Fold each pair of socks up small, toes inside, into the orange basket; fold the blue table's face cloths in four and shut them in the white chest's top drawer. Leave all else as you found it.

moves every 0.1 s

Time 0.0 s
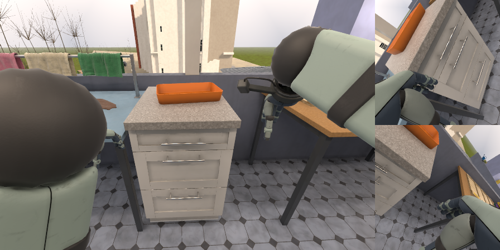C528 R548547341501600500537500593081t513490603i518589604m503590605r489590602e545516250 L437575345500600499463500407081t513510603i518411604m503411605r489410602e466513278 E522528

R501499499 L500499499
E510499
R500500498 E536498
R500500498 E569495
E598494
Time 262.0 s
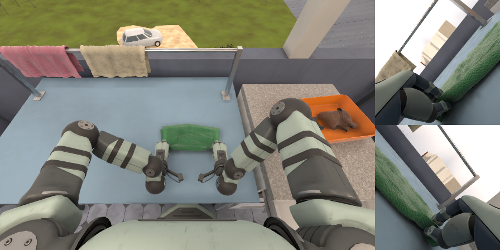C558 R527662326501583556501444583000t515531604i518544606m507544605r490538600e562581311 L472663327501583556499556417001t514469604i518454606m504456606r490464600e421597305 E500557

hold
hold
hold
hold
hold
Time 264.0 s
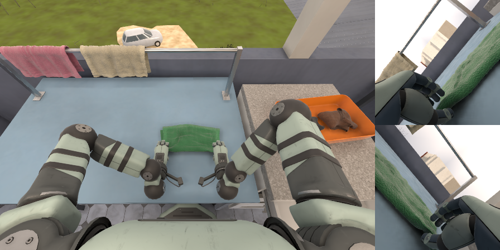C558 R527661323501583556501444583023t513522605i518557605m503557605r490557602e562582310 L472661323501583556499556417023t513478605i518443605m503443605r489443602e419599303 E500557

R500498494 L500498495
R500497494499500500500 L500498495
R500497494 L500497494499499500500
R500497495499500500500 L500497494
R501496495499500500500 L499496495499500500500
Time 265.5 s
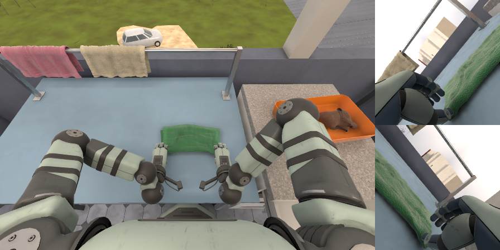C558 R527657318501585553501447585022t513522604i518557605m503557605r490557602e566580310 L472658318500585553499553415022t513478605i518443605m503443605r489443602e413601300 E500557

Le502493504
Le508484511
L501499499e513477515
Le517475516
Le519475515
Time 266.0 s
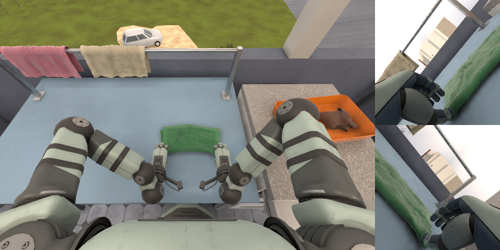C558 R527657318501585553501447585022t513522604i518557605m503557605r490557602e566580310 L472658318501585553499553415022t513478605i518443605m503443605r489443602e418593305 E500557

Le522476514
Le523477512
Le524479510
Le527482508
L500500499e529483507
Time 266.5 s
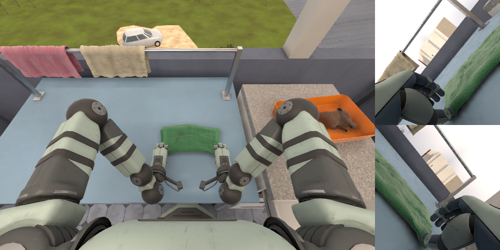C558 R527657318501585553501447585022t513522604i518557605m503557605r490557602e566580310 L472658318501585553499553415022t513478605i518443605m503443605r489443602e431581311 E500557

Le530485505
Le531487503
Le533489501
Le535492498
Le535494497
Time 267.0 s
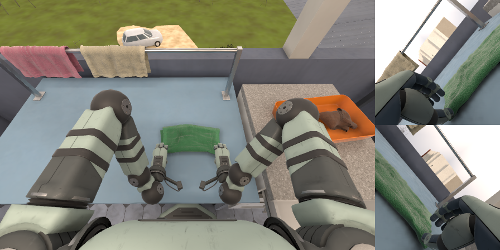C558 R527657318501585553501447585022t513522604i518557605m503557605r490557602e566580310 L472658318501585553499553415022t513478605i518443605m503443605r489443602e449575312 E500557

Le534497495
Le534499493
R500496499499499499500t500497500i500502500m500502500r500502500 L499498499499500500500t500502500i500498500m500498500r500498500e529497493
R503488500496497499500t500494500i500506500m500506500r500506500 L498493499498501500500t500506500i500494500m500494500r500494500
R506479502494496500500t500491500i500509500m500509500r500509500 L496488500497502500500t500509500i500491500m500491500r500491500
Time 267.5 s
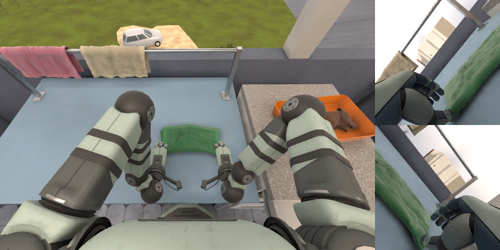C558 R528654318500587549498451587030t512518604i518561606m503561605r490561602e567577310 L471656318501586551498551414029t512481605i518439605m503439605r489439602e465573309 E500557

R507475503492495500500t500489500i500511500m500511500r500511500 L495484501496503500500t500511500i500490500m500490500r500489500e483475504
R507475503491494499500t500491500i500508500m500508500 L495483502495503500500t500511500i500489500m500489500r500489500e474471505
R504479504492492499500 L493482502494504500500t500512500i500489500m500489500r500489500e471467503
R501485503493490499500 L492483502494504501500t500509500i500491500m500491500r500492500e474467500
R501490503495489498500 L492485503494504501500r500495500e478471498
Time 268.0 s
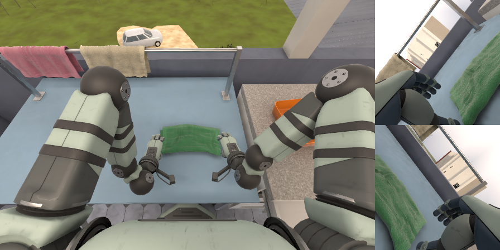C558 R530644320495593536485464592049t512508604i518570606m503570605r490570602e572553306 L468647319503591542492542410061t512497605i518424605m503424606r489423602e454557311 E500557

R502494503497492498500 L492487503495504500500e482474496
R501495504 L492490502497503500500e488480496
L496495500498501500500e494492498
R502499500500500500500 Le497499500
hold
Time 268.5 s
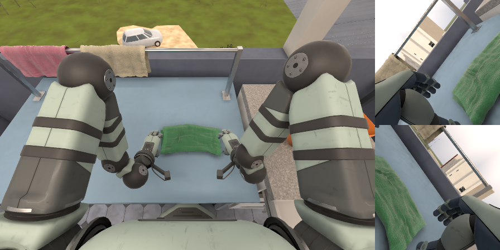C558 R532642321494594534479466592050t512508604i518570606m503570605r490571602e550543307 L467644320504593537489538408064t512499605i518422605m503422605r489422602e449549309 E500557

hold
R498500498
hold
L499500498
L499500498
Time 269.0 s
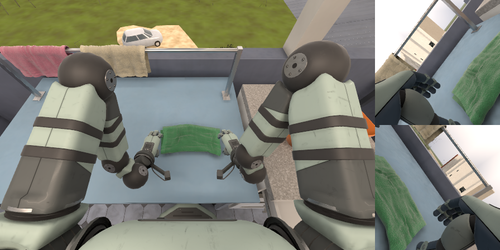C558 R532642321495594534479466592050t512508604i518570606m503570605r490571602e550543307 L467644320504593537489538408064t512499605i518422605m503422605r489422602e450549309 E500557

hold
hold
Le494501501
Le479501502
Le465501502
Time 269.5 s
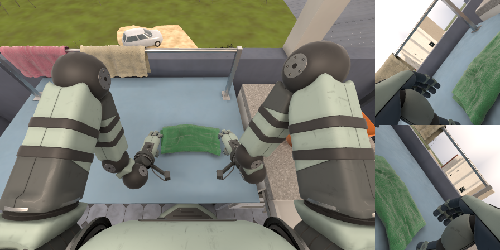C558 R531643321494594534479466592050t512508604i518570606m503570605r490571602e550543307 L466644320504593538489538408064t512499605i518422605m503422605r489422602e447549309 E500557

Le459504501
Le457506499
Le459510498
Le460511496
Le462513495
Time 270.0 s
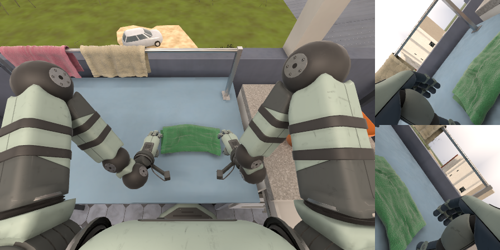C558 R532642321495594534479466592050t512508604i518570606m503570605r490571602e550543307 L466644320504593537489538408064t512499605i518422605m503422605r489422602e427553309 E500557

Le464517494
R499500500 L500500501500501500500t500499500i500502500m500502500r500502500e469516493
R499505506502501500500 L500499510498503500500t500496500i500504500m500505500r500505500e474503491
R500510513505502501500 L500499519496506501500i500504500e476495489
R500513517506503502500 L502498525494508501500t500496500i500505500m500505500r500505500e474494487
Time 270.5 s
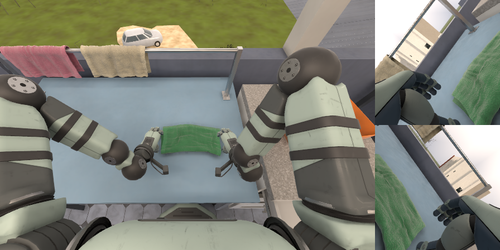C558 R532645325494592538481461590050t512508604i518570606m503570605r490571602e550546308 L467644326506594533483534407056t512496605i518426605m503427605r489427602e411557305 E500557

R499513519506503502500 L502499527493508502500t500496500e478494486
R499511521507504501500 L502498526493509502500t500495500i500503500e487490490
R500510522507504501500 L503498524493510502500t501483499i500509500m500505499
R502509523507504502500 L506498521494511502500t500499500i500501500m500501500
R501507525508504502500 L507499517494512502500i500498500m500499500
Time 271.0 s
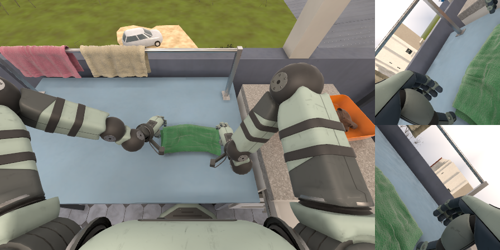C558 R532651338495587550489450586050t512508604i518570606m503570605r490571602e551556311 L468644338507598520465521409042t513486605i518433606m503431605r489429602e405552300 E500557

R501504527508504502500 L508499514495514502500
R502501529506504502500 L511499512497515502500t500504500
R501497531502504501500 L513500510497515502500
R502492534500504500500 L514501509497516502500
R503488535498503500500 L516501508497516502500
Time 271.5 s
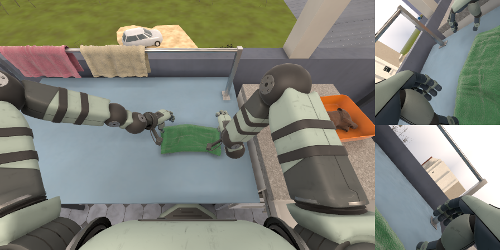C558 R533650355497583555496445583050t512508604i518570606m503570605r490571602e546556311 L475644345507599511440514421050t512492605i518430605m503429605r489429602e408550301 E500557

R504486536498503500500 L517502506497516502500
R504483533498504500500 L517502503497516502500
R505483527498504500500 L517502501498516502500
R507481521497503499500 L516502500498516503500
R509481515496502500500 L515503498497516503500
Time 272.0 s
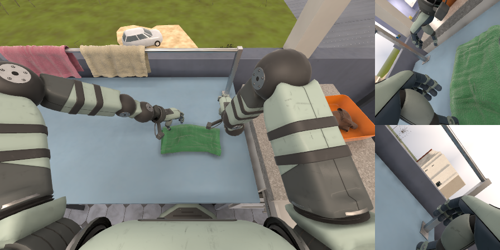C558 R535641371501586551501449586050t512508604i518570606m503570605r490571602e538546307 L483646346505600504419507442050t512492605i518430605m503429605r489429602e415550304 E500557

R512480511495501500500 L514504497498516502500
R514479508494500500500 L513504496499516501500
R517477506494500500500 L513506495500516501500
R519476503494500500500 L513507494500516501500
R522476501495500500500 L513508494500515502500
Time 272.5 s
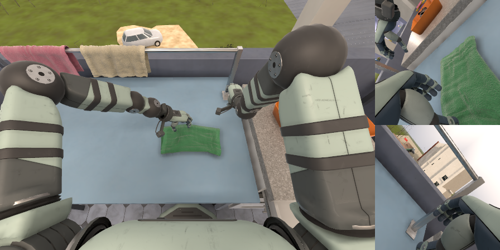C558 R544630374501591541501459591050t512508604i518570606m503570605r490571602e539535302 L490649344503600501405504469050t512492605i518430605m503429605r489429602e423552307 E500557

R523476499495500500500 L513508494500514502500
R524477497495500500500 L513508494500513501500
R524476495495500500500 L512508494499512501500
R523477493495500500500 L511508494499511501500
R522478493496500500500 L511508495500511501500
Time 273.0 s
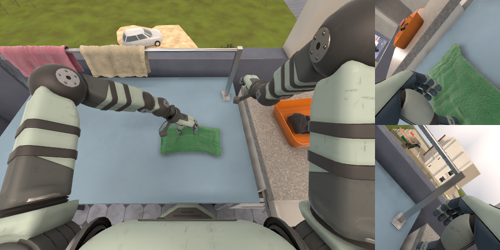C558 R556618372501594533501467594050t512508604i518570606m503570605r490571602e546524295 L496654341501600500400501491050t512492605i518430605m503429605r489429602e431556310 E500557

R520480492497500500500 L510508495500510500500
R518483492497500500500 L508506495500508500500
R510490495 L504503497500505500500
R503496498
hold
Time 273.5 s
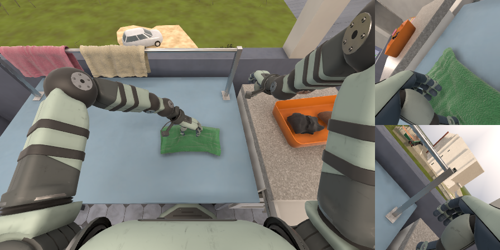C558 R562612370501595530501470595050t512508604i518570606m503570605r490571602e550519291 L499656340501600500400501502050t512492605i518430605m503429605r489429602e435558311 E500557

hold
hold
L500499498
hold
L500499499
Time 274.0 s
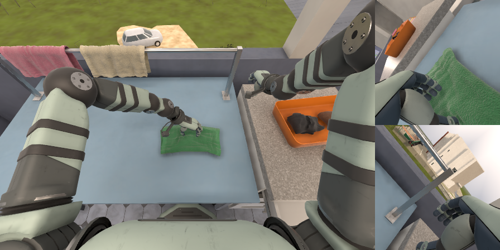C558 R562612370501595530501470595050t512508604i518570606m503570605r490571602e551519291 L499656340501600500400501501050t512492605i518430605m503429605r489429602e435558311 E500557

L500499500
hold
hold
hold
L500502498
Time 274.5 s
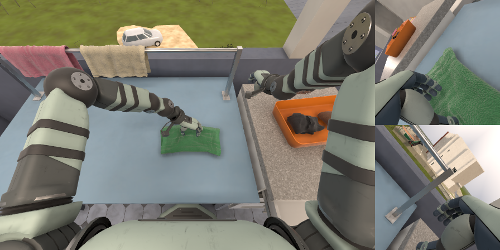C558 R562612370501595530501470595050t512508604i518570606m503570605r490571602e551519291 L499656340501600500400501501050t512492605i518430605m503429605r489429602e435558311 E500557

L500505498
L500508499
L500509499
L500509499
L500509499
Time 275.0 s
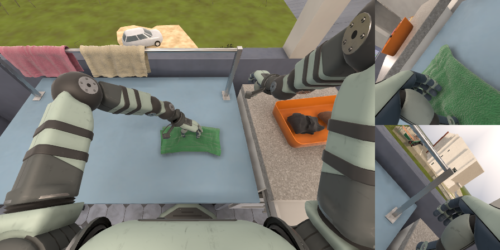C558 R562612370501595530501470595050t512508604i518570606m503570605r490571602e551519291 L499661340501600500400501501050t512492605i518430605m503429605r489429602e436562312 E500557

L500508498
L500507498
hold
L500501499
hold
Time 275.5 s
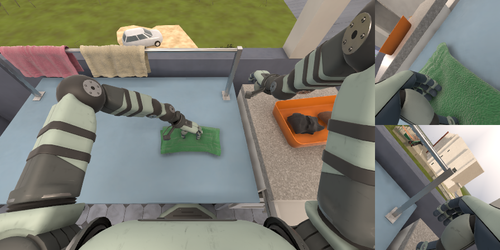C558 R562612370501595530501470595050t512508604i518570606m503570605r490571602e551519291 L500663340501600500400501501050t513492605i518430605m503429605r489429602e437564312 E500557

hold
hold
L500501499
L500502499
hold
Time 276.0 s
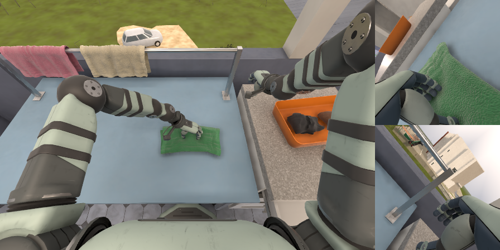C558 R562612370501595530501470595050t512508604i518570606m503570605r490571602e551519291 L500663340501600500400501501050t513493605i518430605m503430605r489429602e437564312 E500557

hold
L500502499t500499499
hold
hold
Lt500498500
